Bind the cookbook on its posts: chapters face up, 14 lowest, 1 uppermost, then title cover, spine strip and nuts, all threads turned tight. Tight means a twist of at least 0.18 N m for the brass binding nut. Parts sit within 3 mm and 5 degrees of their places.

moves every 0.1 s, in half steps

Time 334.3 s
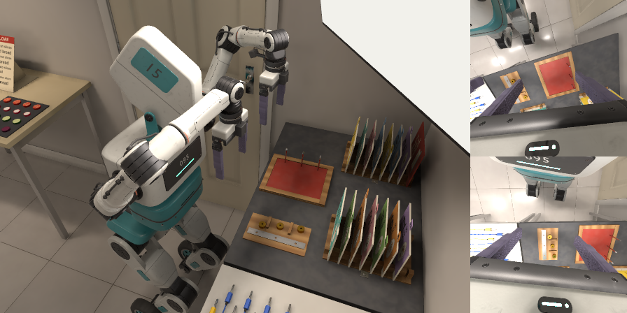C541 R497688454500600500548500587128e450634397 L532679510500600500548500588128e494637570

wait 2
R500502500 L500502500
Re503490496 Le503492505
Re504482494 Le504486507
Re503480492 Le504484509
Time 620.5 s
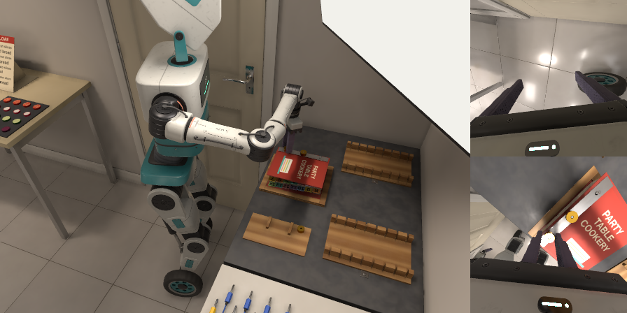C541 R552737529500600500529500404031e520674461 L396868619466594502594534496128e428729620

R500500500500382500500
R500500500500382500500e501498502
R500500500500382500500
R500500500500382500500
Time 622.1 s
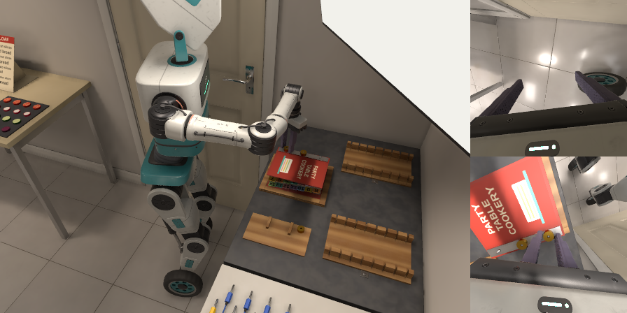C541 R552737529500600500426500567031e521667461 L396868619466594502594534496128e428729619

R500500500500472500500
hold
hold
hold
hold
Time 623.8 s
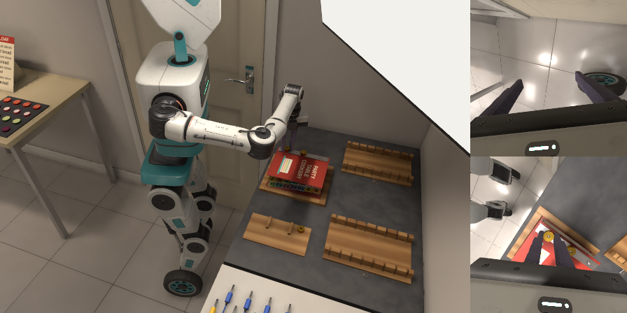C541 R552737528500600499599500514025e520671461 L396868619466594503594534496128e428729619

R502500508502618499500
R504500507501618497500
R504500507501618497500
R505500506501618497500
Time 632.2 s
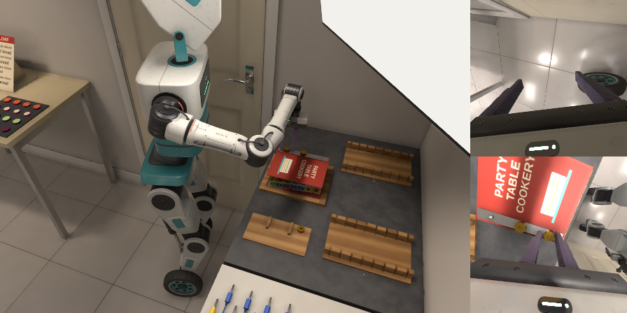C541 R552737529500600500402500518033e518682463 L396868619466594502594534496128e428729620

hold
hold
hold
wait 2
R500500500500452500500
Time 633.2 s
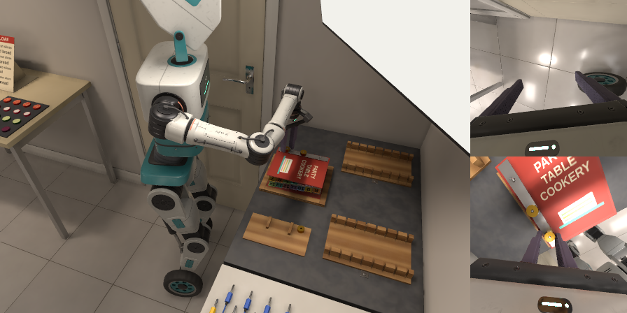C541 R552737529500600500419500441031e519679462 L396868619466594502594534496128e428729620

R500498500500382500500
R500500500500382500500
R500500500500382500500
R500500500500382500500
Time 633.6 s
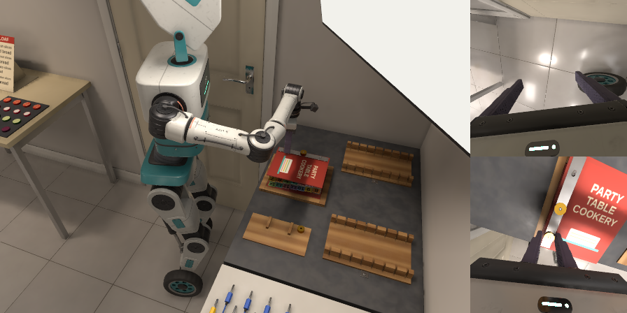C541 R552737529500600499496499400031e520675462 L396868619466594502594534496128e428729620

R500500500502382499500
R500500500500382500500
R500500500500384500500
R498500501500384500500
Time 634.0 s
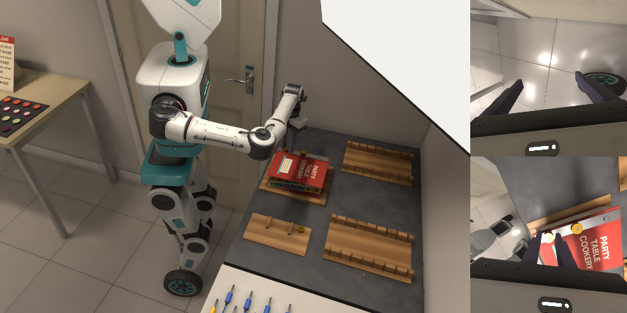C541 R552737529500600500575500434031e520673461 L396868619466594502594534496128e428729620

R500500500500382500500
R500500500500382500500
R500500500501382502500
R500498500500382500500
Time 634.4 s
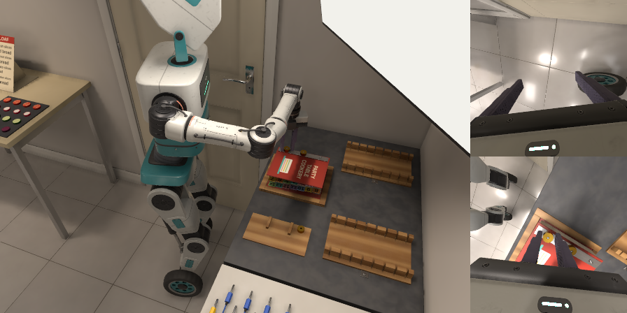C541 R552737529500600500599500517031e520671461 L396868619466594502594534496128e428729620

R500498500500382500500
R500500500500382500500
R500502500500382500500
R500500500500382500500
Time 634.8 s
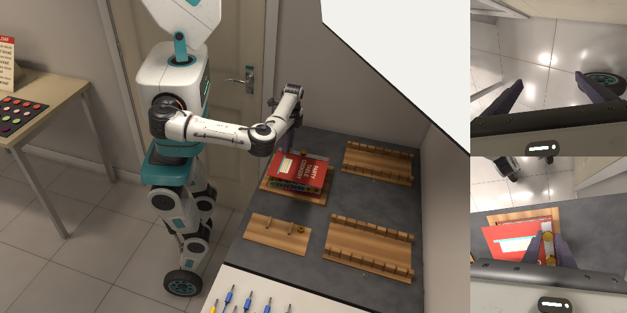C541 R552737529500600500548500588031e520669460 L396868619466594502594534496128e428729620

R500500500500384500500
R500500500500384500500
R500500500498390501469
R500500500500430500500
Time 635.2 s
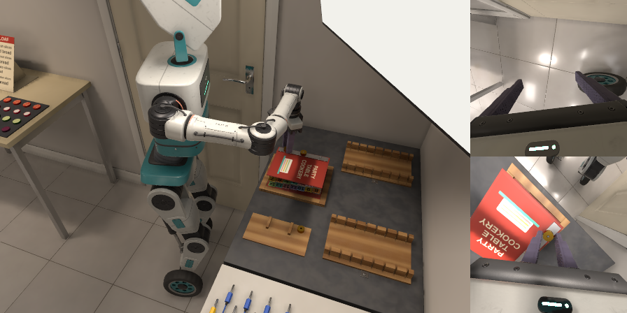C541 R552737529500600500464500593031e521667461 L396868619466594502594534496128e428729620

R500500500500472500500
hold
hold
hold
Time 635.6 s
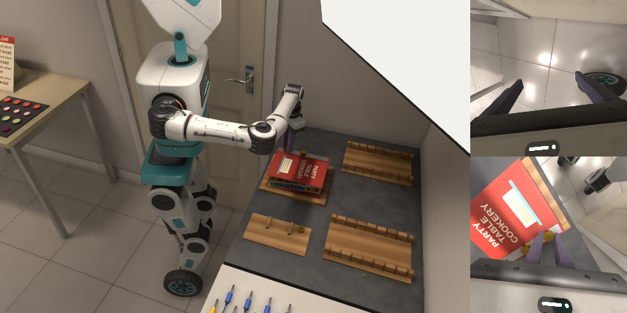C541 R552737529500600500453500588024e521667461 L396868619466594502594534496128e428729620

hold
hold
R500500500500544500500
R500500500500590500500
R499500503500606500500e499514503
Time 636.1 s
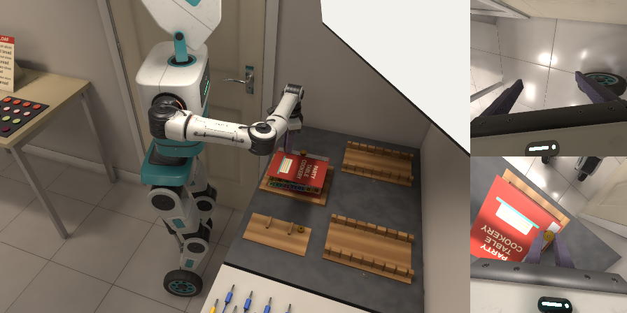C541 R552737528500600500494500600024e520668460 L396868619466594503594534496128e428729620

R499500503500606500500
R499500503500604500500
R499500503500606500500
R500500504500606500500
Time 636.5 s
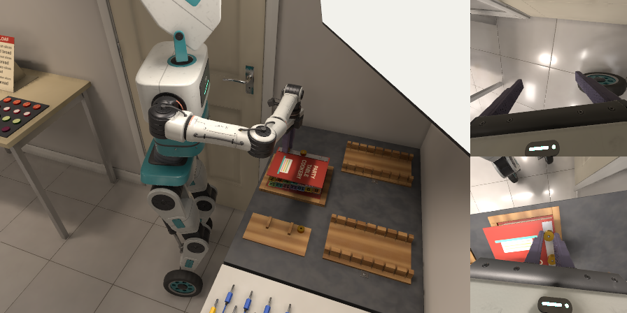C541 R552737528500600500567500574024e520670460 L396868619466594503594534496128e428729620

R500500504500606500500
R501500506502606499500
R501500506502606499500
R501500506502606499500
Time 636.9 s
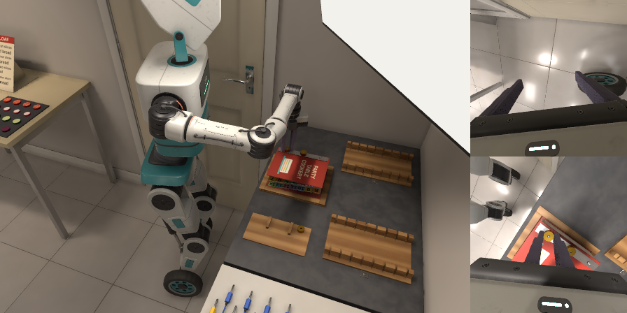C541 R552737528500600499599501514024e520671461 L396868619466594503594534496128e428729620

R503500505502606499500
R503500505501606497500
R503500501499608498500
R502500499500606500500
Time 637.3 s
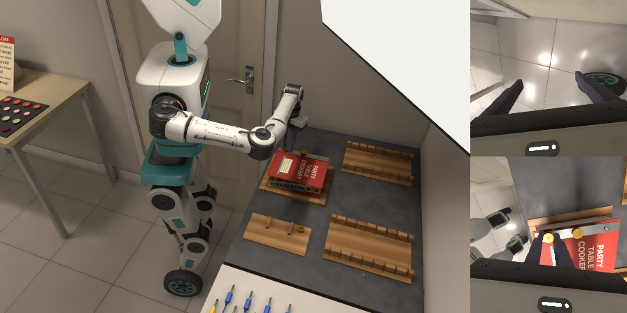C541 R552737529500600500573500432025e520673461 L396868619466594502594534496128e428729620

R500500500500598500500
R499500498500564500500
R498500501500526500500
hold
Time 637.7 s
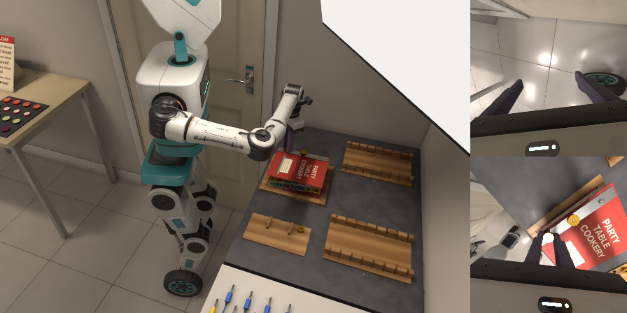C541 R552737529500600500542500409025e520674461 L396868619466594502594534496128e428729620

hold
R498500501500542500500
R498500501500578500500
R499500503500556500500
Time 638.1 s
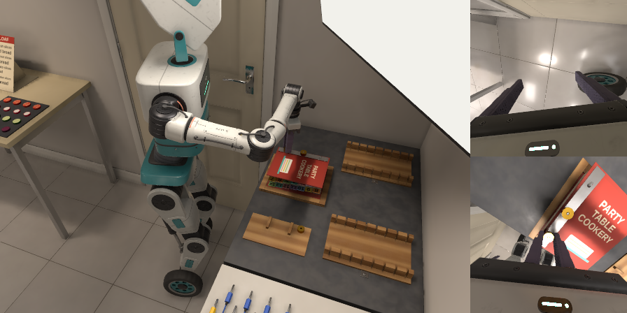C541 R552737528500600499510499400024e520675461 L396868619466594503594534496128e428729620

R499500503502520499500
hold
hold
R499500503501504502514
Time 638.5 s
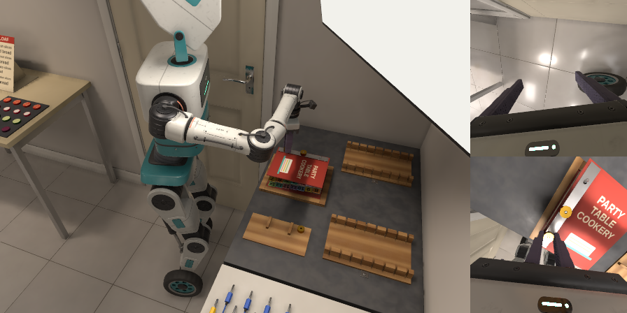C541 R552737528500600500506500400024e520675461 L396868619466594503594534496128e428729620

hold
hold
hold
hold
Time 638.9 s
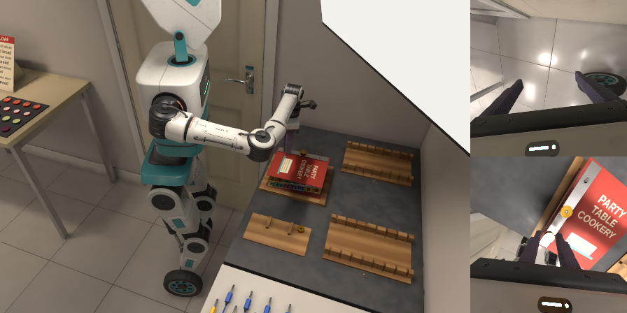C541 R552737529500600500505500400038e520675461 L396868619466594502594534496128e428729620

hold
R502494499
R501472497500498500500
R502452490500492500500
R501462466500474500500
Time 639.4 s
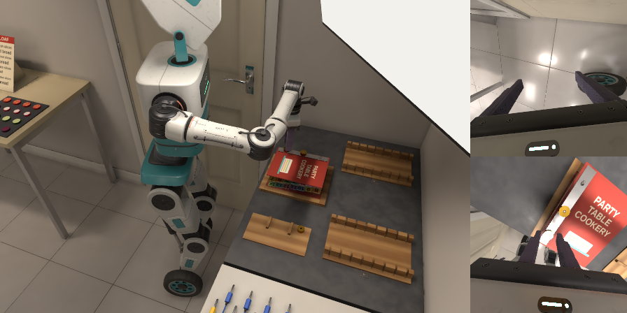C541 R552731528500600500507500400038e520672461 L396868619466594502594534496128e428729620

R503484438500454500500
R505498415500436500500
R506500403500426500500
R506500399500422500500
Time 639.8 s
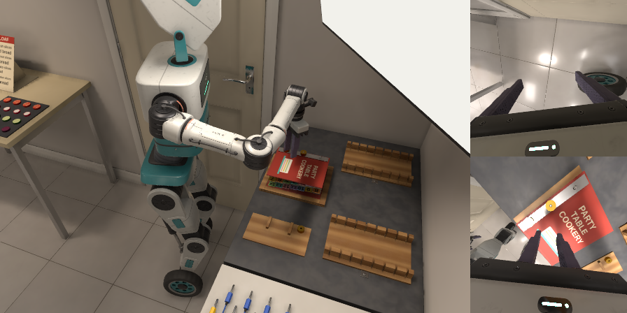C541 R553729514500600500543500410038e516670446 L396868619466594502594534496128e428729620

R505500397498420501500
R504500395498418501500
R504500395498418501500
R506500394500418500500
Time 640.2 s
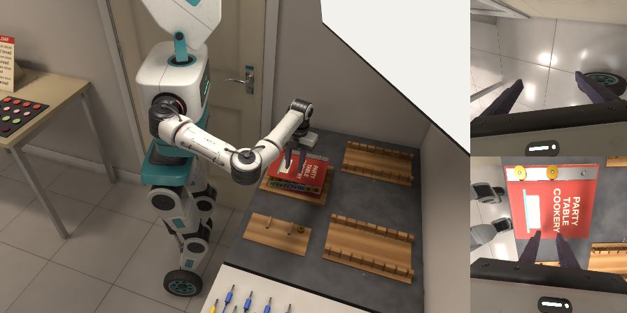C541 R554729488500600500591500458038e507669429 L396868619466594502594534496128e428729620

R507500396500418500500
R507500396498418501500
R507498396498418501500
R507498396498418501500
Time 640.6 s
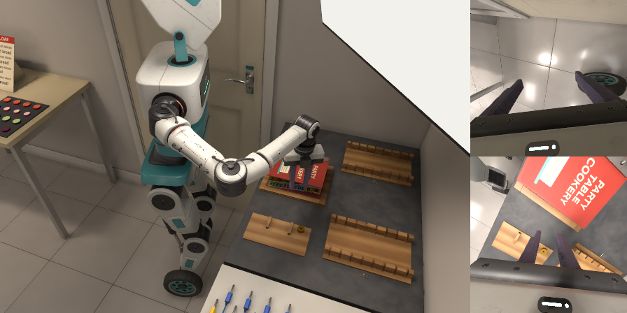C541 R556729465500600500598500518038e497668418 L396868619466594502594534496128e428729620

R506500399498420501500
R505510411500430500500
R506522426500440500500
R503554447498458501500
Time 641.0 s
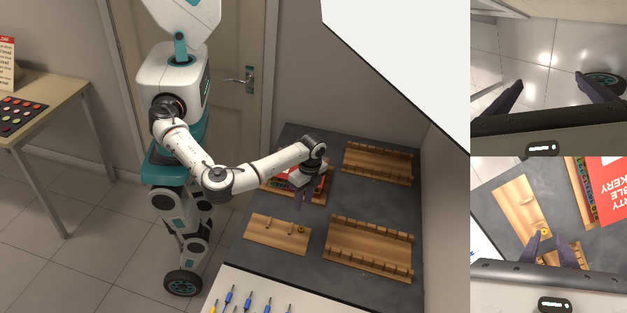C541 R557731445500600501575499566038e490667411 L396868619466594502594534496128e428729620

R501584470497476499500
R501586488499488498500
R500568496
R500538500
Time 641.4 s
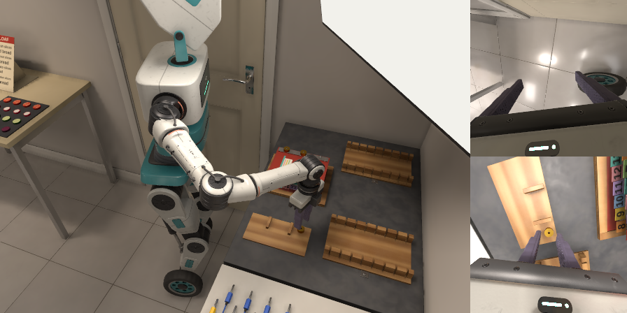C541 R557748441500600500567500574038e488673411 L396868619466594502594534496128e428729620

hold
hold
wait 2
R500500500
R500508500
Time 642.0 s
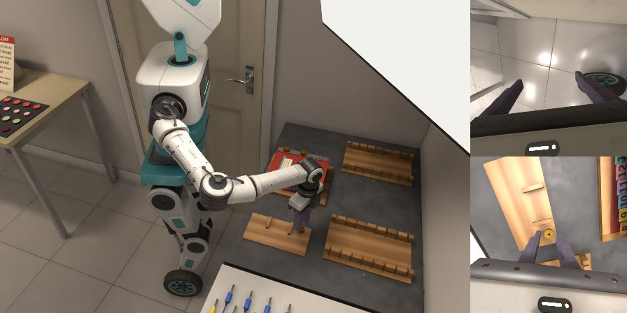C541 R557749441500600500567500574038e488674411 L396868619466594502594534496128e428729620

R502520499
R502528499
R502530499
R500522500500500500462
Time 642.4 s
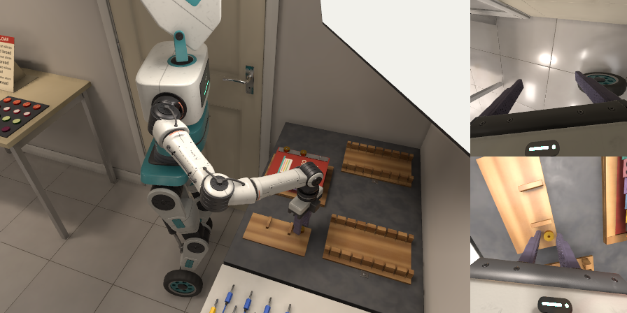C541 R557755441500600500567500574038e489676412 L396868619466594502594534496128e428729620

R500510500
hold
hold
R500500500
